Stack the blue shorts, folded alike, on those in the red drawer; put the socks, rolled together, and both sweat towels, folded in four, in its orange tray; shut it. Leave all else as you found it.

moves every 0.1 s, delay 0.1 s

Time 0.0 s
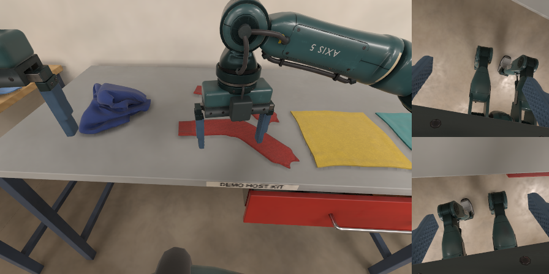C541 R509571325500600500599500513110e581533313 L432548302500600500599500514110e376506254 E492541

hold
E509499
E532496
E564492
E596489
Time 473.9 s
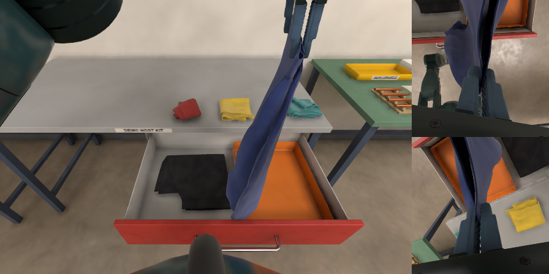C543 R540531363509600497404509525003e566506303 L532531332509600499596491475006e469501293 E500543

hold
hold
hold
hold
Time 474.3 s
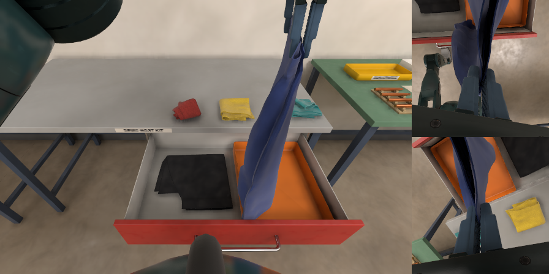C543 R540531363509600497404509525003e566506303 L532531332509600499596491475006e469501293 E500543

hold
hold
hold
hold
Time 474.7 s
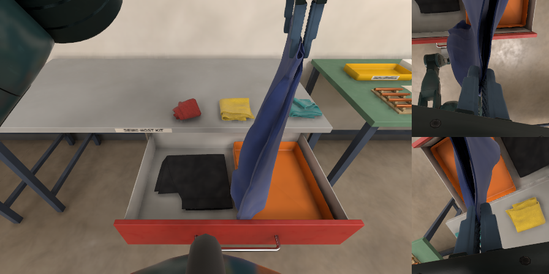C543 R540531363509600497404509525003e566506303 L532531332509600499596491475006e469501293 E500543

hold
hold
hold
hold
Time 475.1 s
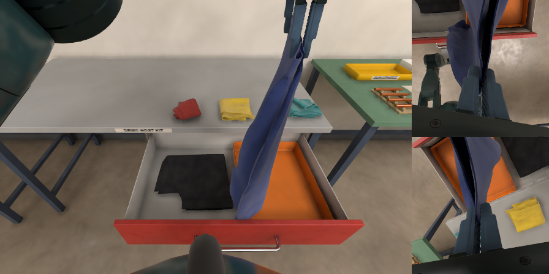C543 R540531363509600497404509525003e566506303 L532531332509600499596491475006e469501293 E500543

hold
hold
hold
hold
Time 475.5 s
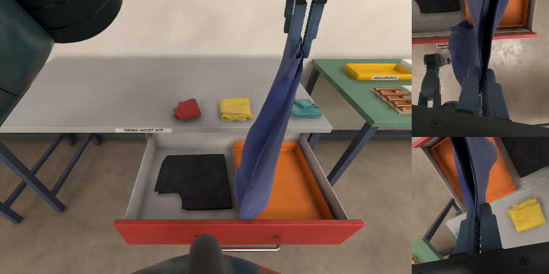C543 R540531363509600497404509525003e566506303 L532531332509600499596491475006e469501293 E500543

hold
hold
hold
hold
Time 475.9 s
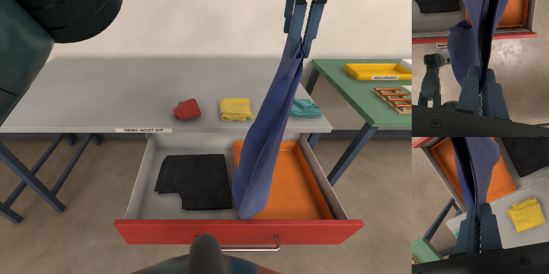C543 R540531363509600497404509525003e566506303 L532531332509600499596491475006e469501293 E500543

hold
hold
hold
hold
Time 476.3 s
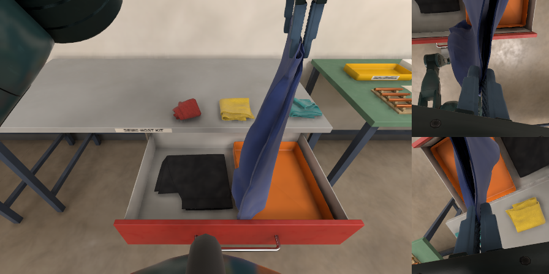C543 R540531363509600497404509525003e566506303 L532531332509600499596491475006e469501293 E500543

hold
hold
hold
hold
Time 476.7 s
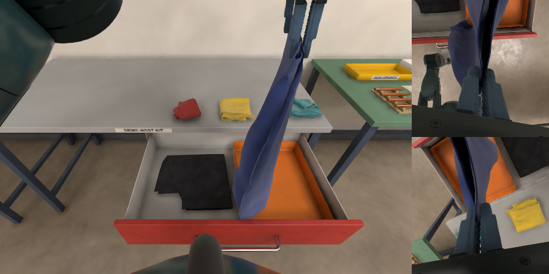C543 R540531363509600497404509525003e566506303 L532531332509600499596491475006e469501293 E500543

hold
hold
hold
hold
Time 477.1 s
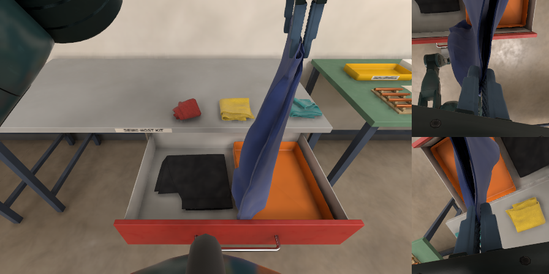C543 R540531363509600497404509525003e566506303 L532531332509600499596491475006e469501293 E500543

R494500503502504502500 L489500501500505502500
R488501503503509504500 L479500504501509504500
R486501503504510504500 L475500505501511505500
R487501503503510504500 L475500505501511505500
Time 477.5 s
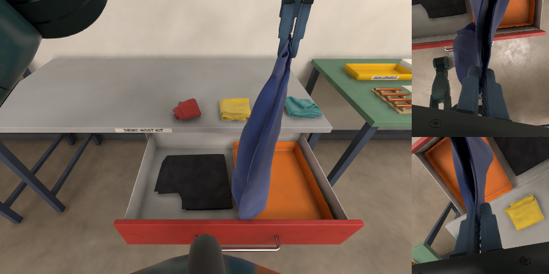C543 R537531364504600500406504535003e566506303 L525531334504600500594496465006e464500295 E500543

R487502502503510505500 L476501506501511505500
R487502502503511505500 L477501506501511505500
R488502502503511505500 L477501505502510505500
R488502501503510505500 L478502504502510505500e483495501
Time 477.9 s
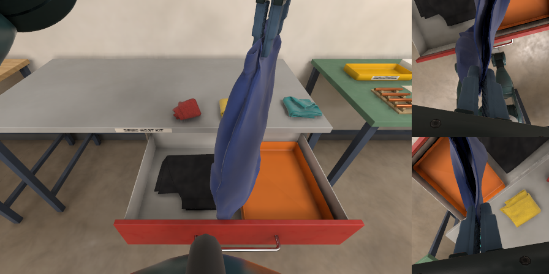C543 R531532364497600503413496549003e567507303 L515532336497600502587504451006e457500297 E500543

R488502501503510504500 L479502504502511504500
R489502500503511504500 L480501503502511504500
R489503499503511503500 L479502502502511503500
R491504498503511502500e506498498 L480503502502511503500
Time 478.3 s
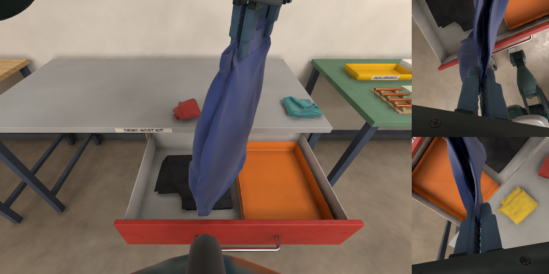C543 R526533364492599508422489561003e569508303 L506533338492599506577510437006e448498298 E500543

R491505497503512502500e508498497 L480504502502510502500
R491505495503512502500 L481504501502510502500
R491506494503511502500 L481505502503511503500
R492506493503511502500 L482506502503511503500
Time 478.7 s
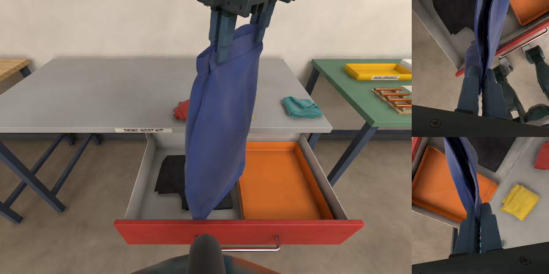C543 R522536362491599513434484573003e573507302 L498536339490599512566516426006e439499299 E500543

R492507491503511502500 L482506502502511502500
R492507491503511502500 L484506501502511502500
R493508491502511502500 L485506501502511502500e483500498
R494508491502512503500 L486507502502511502500
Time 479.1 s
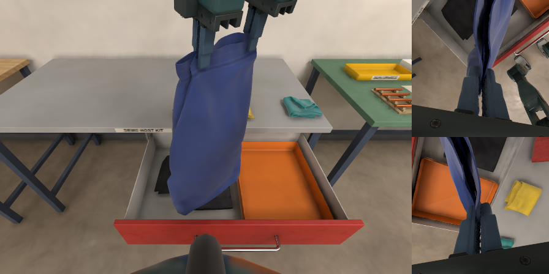C543 R518539358490598519447479582003e577508301 L490539339489598517552520417006e431499299 E500543

R494508491503511503500 L488507503503510502500
R494508491503511502500e507497496 L489508502503510502500
R495509491502511501500 L490508502502511502500
R495509491502511501500 L491508502502511502500
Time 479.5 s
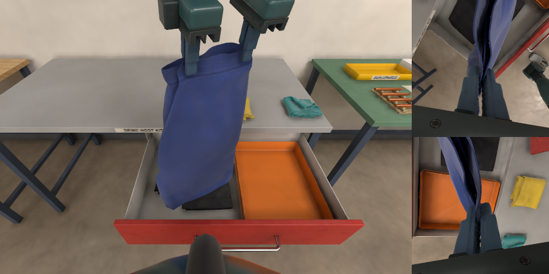C543 R515543354491597524463474589003e580508300 L485543340490597523537525410006e424501298 E500543

R496510492502511501500 L492509503503511502500
R496510492503511502500 L492509503503511501500
R496511491503511502500 L493510502502511501500
R497512490502511501500 L494511502502511501500
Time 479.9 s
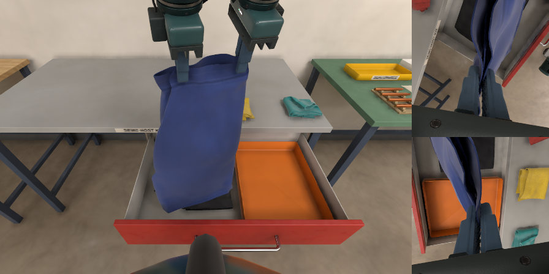C543 R514547350493595530479470593003e582508299 L482547341492596528521529407006e418504298 E500543

R497513490502510501500 L494512503503510502500
R497514490502510501500 L495512503503510502500
R498514490502511502500 L496512503502511501500e490505499
R499513491502510502500 L497511502502511501500e491504499
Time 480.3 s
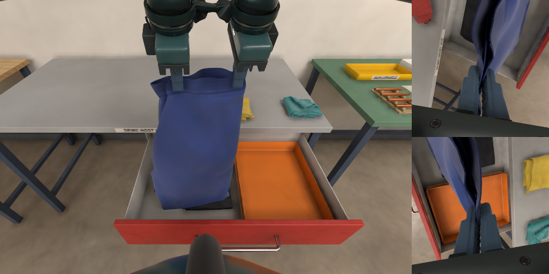C543 R512554346496594533495467594003e583508299 L480553343495594532504533406006e414507298 E500543

R499508494501506501500 L499506501e495503499
R500502498501502500500 L500502500
hold
hold
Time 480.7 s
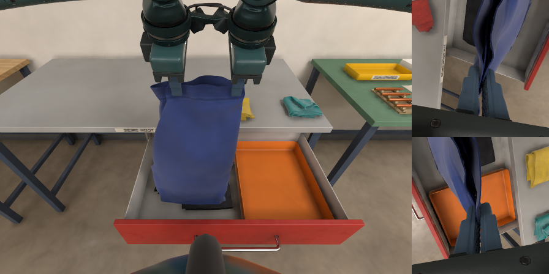C543 R512555344498594535500465594003e583508299 L479555343496594534499534406006e412508298 E500543

R500500500500501500500 L500499500
hold
hold
hold
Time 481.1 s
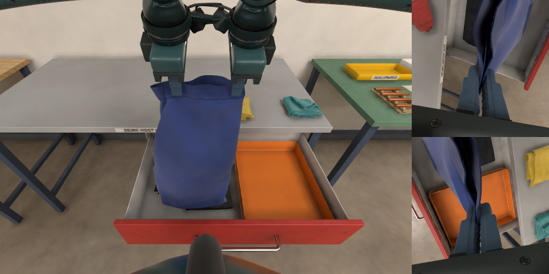C543 R512556344498594535501465594003e583508299 L479554343496594534499534406006e412508298 E500543

hold
hold
hold
hold
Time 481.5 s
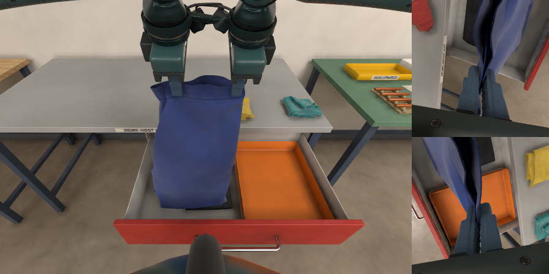C543 R512556344498594535501465594003e583508299 L479554343496594534499534406006e412508298 E500543

hold
hold
hold
hold
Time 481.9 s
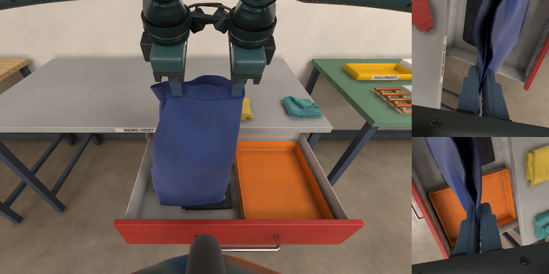C543 R512556344498594535501465594003e583508299 L479554343496594534499534406006e412508298 E500543

hold
hold
hold
hold
